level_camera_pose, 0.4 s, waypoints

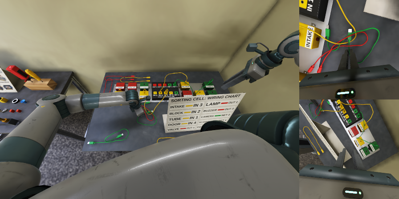R 418 428 355, -20 97 15, 61 1 79, 28. L -62 709 305, 13 99 6, 45 0 -89, 8. Base. Head -19 58. Camera 1523, 0 85 52, 100 0 0
R605607339480597515561501579028 L485677326513599506545500411008 B500500500 E500500

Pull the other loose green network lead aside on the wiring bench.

L485676326510599504545500411001
